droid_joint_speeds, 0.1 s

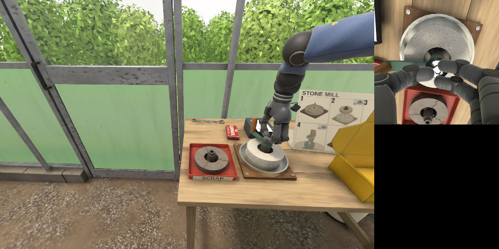R joints 137 39 -133 115 -67 27 -35, 691 -271 929, -1 0 -100, -98 -22 1, 1, tips 0 -15 159, 15 11 161, -15 7 159. Torso joints 494. Base. Head 7 32. Camera 144 6 1331, 84 10 -54, 12 -99 0

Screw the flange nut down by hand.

[-0.12, 0.10, 0.20, 0.00, -0.17, -0.06, 1.82, 1.00, 0.000, 0.000, 0.000, 0.000, 0.000, 0.000, 0.000, 0.000, 0.000, 0.001, 0.000, 0.000, 0.00, 0.00, 0.00]
